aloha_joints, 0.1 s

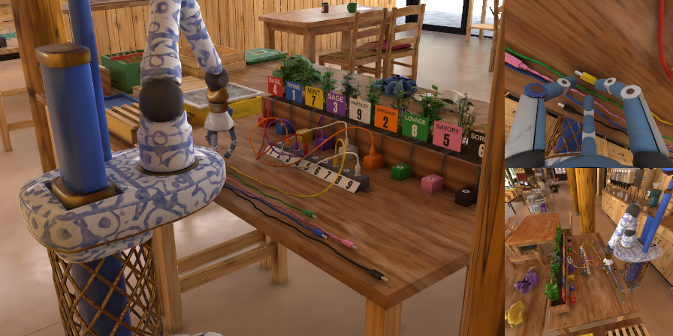R joints -57 34 -24 128 39 24 84, 346 214 861, 0 3 -100, 11 -99 -3, 30, tips 0 -30 147, 17 10 147, -17 10 147. Torso joints 577. Base. Camera -519 -1250 1505, 52 77 -38, 82 -57 -4
[-0.994, 0.600, -0.419, 2.239, 0.685, 0.415, 1.465, 0.21, 0.000, -0.030, 0.147, 0.017, 0.010, 0.147, -0.017, 0.010, 0.147, 0.577, 0.000, 0.000, 0.000]

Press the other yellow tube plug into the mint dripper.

[-0.946, 0.641, -0.376, 2.220, 0.710, 0.386, 1.417, 0.21, 0.000, -0.030, 0.147, 0.016, 0.010, 0.147, -0.016, 0.010, 0.147, 0.577, 0.000, 0.000, 0.000]
